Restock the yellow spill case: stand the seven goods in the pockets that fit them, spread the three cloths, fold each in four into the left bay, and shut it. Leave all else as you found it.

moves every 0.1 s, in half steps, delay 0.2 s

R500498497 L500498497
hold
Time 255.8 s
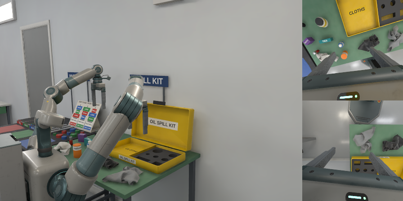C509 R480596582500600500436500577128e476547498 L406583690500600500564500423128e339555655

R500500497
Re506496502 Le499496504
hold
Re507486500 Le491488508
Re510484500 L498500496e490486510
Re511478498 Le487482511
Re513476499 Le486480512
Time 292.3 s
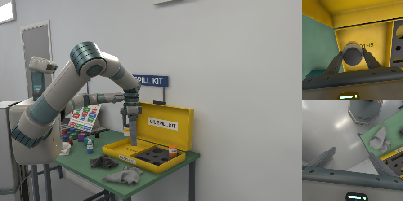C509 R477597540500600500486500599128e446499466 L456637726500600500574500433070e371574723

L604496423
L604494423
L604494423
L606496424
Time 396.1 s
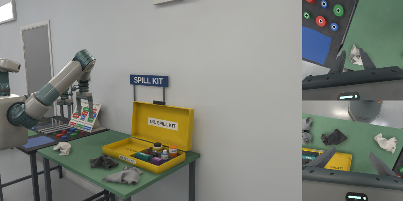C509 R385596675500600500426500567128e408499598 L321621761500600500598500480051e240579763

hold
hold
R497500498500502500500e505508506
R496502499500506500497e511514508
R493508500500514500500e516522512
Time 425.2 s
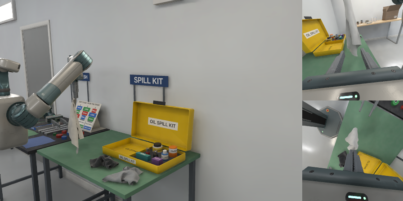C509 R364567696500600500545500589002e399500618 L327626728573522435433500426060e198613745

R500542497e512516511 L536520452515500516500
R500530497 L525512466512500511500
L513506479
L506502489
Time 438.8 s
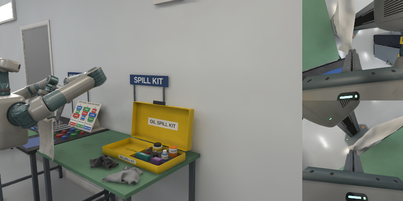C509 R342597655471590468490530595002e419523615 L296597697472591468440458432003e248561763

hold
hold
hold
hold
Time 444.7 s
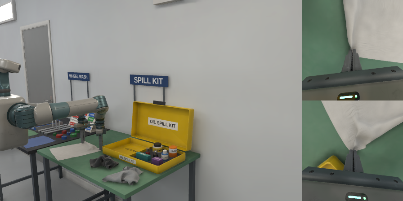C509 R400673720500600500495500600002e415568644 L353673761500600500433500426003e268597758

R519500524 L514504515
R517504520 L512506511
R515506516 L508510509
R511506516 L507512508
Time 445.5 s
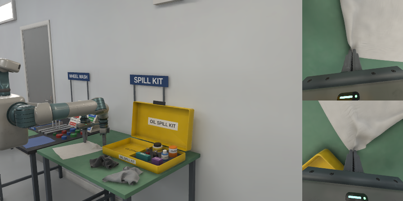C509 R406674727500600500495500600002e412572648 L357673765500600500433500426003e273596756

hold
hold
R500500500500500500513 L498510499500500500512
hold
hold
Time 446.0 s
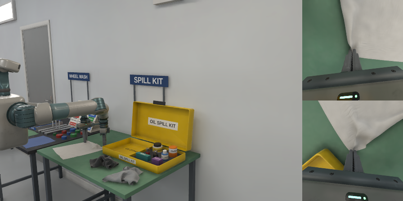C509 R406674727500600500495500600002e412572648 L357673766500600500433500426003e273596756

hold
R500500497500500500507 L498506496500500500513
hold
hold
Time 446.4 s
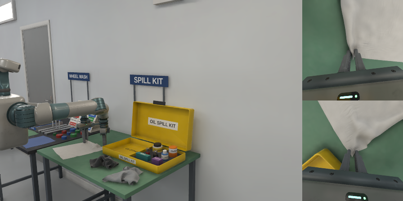C509 R406674727500600500495500600022e412572648 L358674766500600500433500426027e273597756

hold
R500500497500500500506 L496506495500500500514
hold
hold
hold
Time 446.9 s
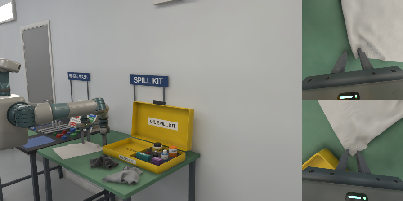C509 R406674727500600500495500600028e412572648 L358674766500600500433500426041e273597756

R500500497500500500506 L498506496500500500515
hold
hold
hold
L498506496502500501514
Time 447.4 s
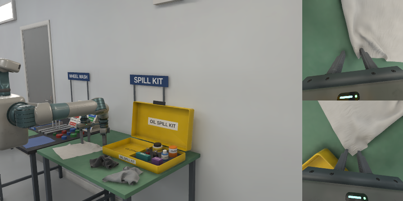C509 R406674727500600500495500600034e412572648 L358674766501600500433500426056e273597756

hold
hold
hold
hold
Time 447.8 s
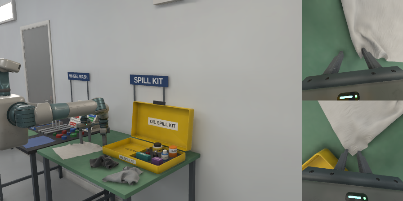C509 R406674727500600500495500600034e412572648 L358674766500600500433500426070e273597756

hold
R498492499 L497498498
R498482499 L497488498
R498464499 L498468496
R500448497 L498448496
R498436496 L496436495500498500500
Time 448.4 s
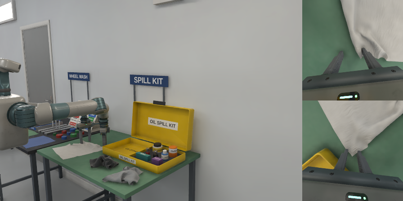C509 R406673727500600500495500600034e412572648 L357673766500600500433500426070e273597756

R495434494501498498500 L495434494500496500497
R490436490500496500500 L490436493500492500500
R483438485500492500500 L486436492500486500496
R473436475500486500500 L475436487500476500500
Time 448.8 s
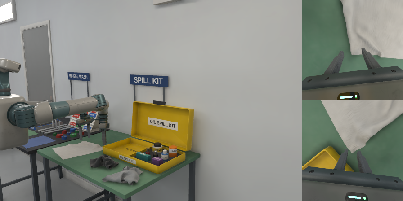C509 R405663727500600500494500600034e413566647 L357664765500600500434500425067e272593758

R464434468500482500503 L469434482500466500495
R457432464500478500500e508448479 L462430477499460502500e472468511
R452430460500476500500 L459430478499458502495
R452430460500476500500 L458430476499456502500
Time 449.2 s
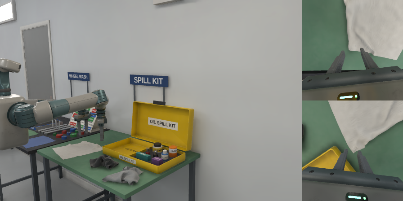C509 R401653723500600501486500599037e415559643 L353653764501600501445501416058e268588759

R451430459499476502500 L458430476500456500495
R452430460499476502500 L458430476500456500500
R452430460499476502503 L458430476500456500495
R452430460499476502500 L459432478499456502500
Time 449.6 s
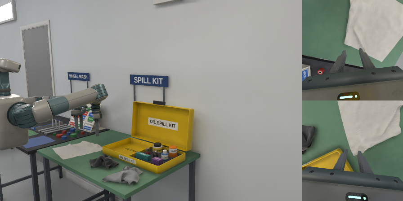C509 R393641717500600501473499596037e416549639 L346642760500600501468501405048e262583761

R455434460497476500500 L459434478499458502500
R459440465500478500500 L465440480499464502500
R467452471500482500500 L470450483499470502497
R475464477500488500500e496480495 L479464487499478502500
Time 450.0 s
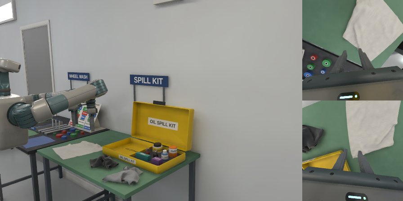C509 R386630711500600500460500592040e417542635 L340631757500600501492501400043e256578763

R483476485499492502500e494486501 L486476489500486500500
R492486491 L492486494500492500500
hold
hold
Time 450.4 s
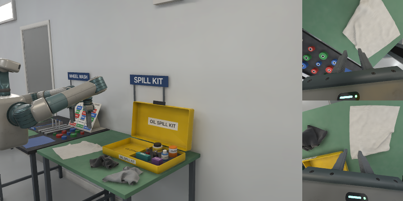C509 R382625708500600500453500589040e417537632 L336625755500600500504500400040e254575763

hold
R496500495500502500500 L499498494
R495502494500506500500 L496500495
R490504490500514500500 L492504491500502500500
R487506488500522500500 L487506491
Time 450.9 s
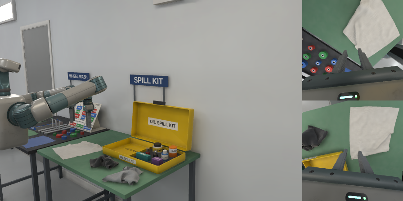C509 R381624708500600500453500588040e416536632 L336625755500600500505500400040e253575763

R482508484500530500500 L482508487500504500500
R479512482500538500500 L477510483
R475514477500542500500 L474512481500504500500
R473514475500546500500 L473514480500504500500
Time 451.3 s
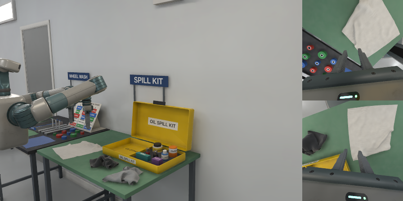C509 R379625706500600500463500593040e416536632 L334626754500600500504500400040e251576763

R473514475500548500500 L471514481500504500500e477504501
R472514477500548500500e490488507 L473514480499506502500
R471516476500548500500e488484506 L473514480
R471516476500548500500e490488507 L473514480500506500500
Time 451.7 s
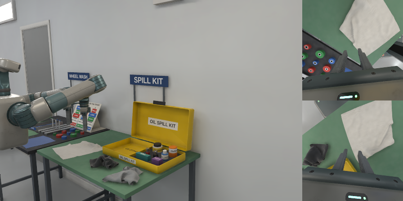C509 R375628703500600500487500599040e415534632 L330628752500600500502500400040e247577763

R471516476500548500500e490492507 L471514479
R472516477500548500500e488490509 L473514480500504500500
R472516474500548500500e490492507 L471514481500504500500
R471514476500548500500e491494508 L471512481500506500500
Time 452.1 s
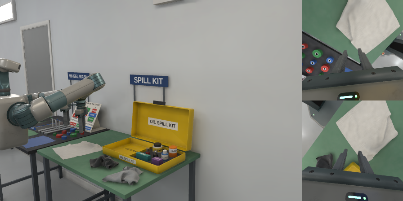C509 R370631700500600500515500599040e413532633 L325631749500600500499500400040e243578763

R472516474500548500500e491494508 L471514481500506500500
R472516477502548501500e488492509 L473514480
R472518474502548501500e487490511 L473516480499504502500
R471520476500548500500e486490512 L474518478499506502500
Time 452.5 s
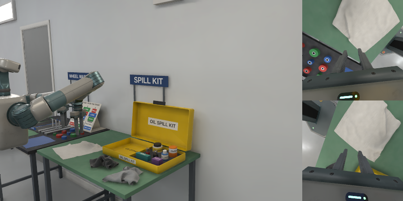C509 R366634696501600500541500591040e411530635 L321634746500600501496501400040e238579763

R472522474500548500500e487496515 L475522479500506500500
R471526476499548502500e484498518 L477526481500506500500
R471530476500548500500 L478530479500506500500
R471534476500548500497 L481534479500508500497
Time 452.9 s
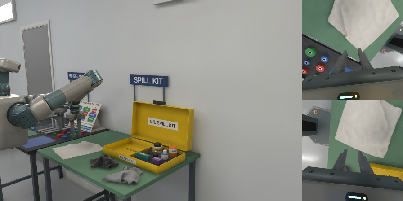C509 R361637693500600500565500576040e409527636 L316637743500600500493500400040e235581763

R471536476500548500500 L481536479500508500500
R471538476500548500500 L481536479500508500500
R469538475502548501500 L481538479500506500500
R471538476502548501500 L481538479500508500500
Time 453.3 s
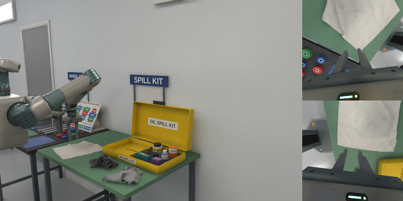C509 R356643689501600500583500556040e405527640 L313643741500600500489500401037e231584762

R469538475502548501500 L481538479
R469538477500550500500e475510531 L483538480500508500497
R468538476500548500500e471510533 L483536480500508500497
R469538477500548500500e471512533 L481538479500508500500
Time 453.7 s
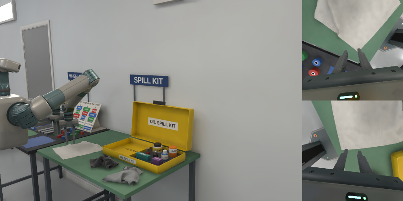C509 R351649686500600500595500531037e402528644 L310649737500600500485500401037e229587762

R471538476500548500497 L481536479500506500500
R471538476500548500500e493534527 L483536480500506500500
R474538478500544500500e509552522 L484536481500506500500
R479538482502536501500 L486538485500506500500
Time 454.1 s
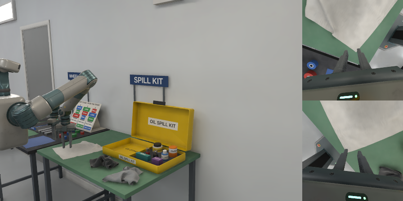C509 R346656683500600500600500504034e397529650 L307656735500600500481500402034e226590761

R485544487502526501500 L489544487
R490548490500516500500 L493548492
R493552492e510562517 L496552495500502500500
R498550496e520574510 L500550497
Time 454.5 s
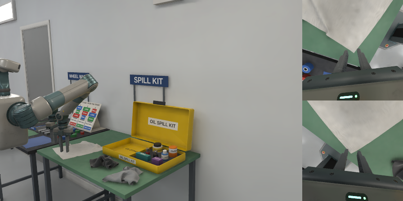C509 R342662680500600500598500482034e398537653 L304662732500600500478500402034e224593760

R500542497e522564504 L500540497
R501530498 L502528497
R500520497 L501518496
R500514497 L500514497
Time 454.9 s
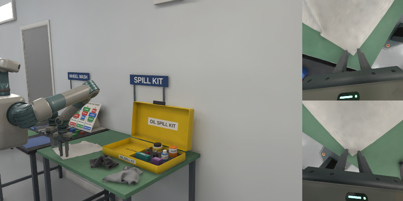C509 R342671680500600499598500478034e400547655 L304671732500600500477500403034e224597759

hold
R500504497
hold
hold
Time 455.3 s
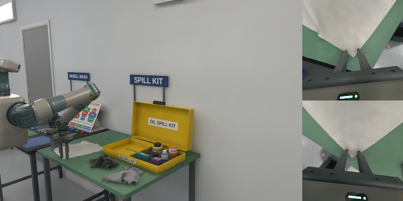C509 R342674680500600500598500478034e401550656 L304674732500600500477500403034e224599758

R498504499500500500492 L501500496500500500495
R497502500500500500490 L502500494
R496502502500500500493 L503500492500500500495
R496502502500500500490 L504500491
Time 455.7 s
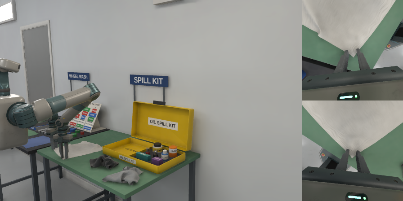C509 R341674680500600500598500478024e401550656 L304674732500600500477500403029e224599758

R495502504 L504500491500500500495
R495502504500500500493 L506500489
R494502505500500500493 L506500489500500500495
R495502506502500501495 L506500489
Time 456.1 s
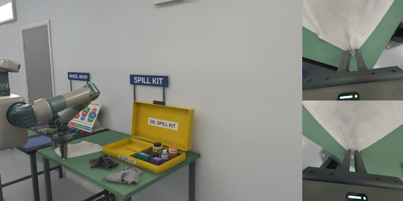C509 R341674680500600500598500478005e400550656 L305674731500600500477500403020e224599758

L503500492500500500495
L502500494
R498504499500500500500 L501500496500500500497
hold
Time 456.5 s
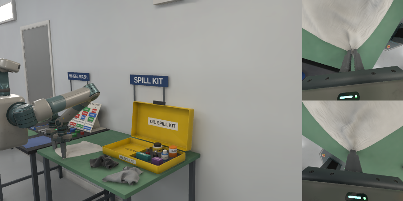C509 R340674681500600500598500478000e400551657 L305674730500600500477500403010e226600759

L501500498500500500497
hold
hold
R500496500 L501494498
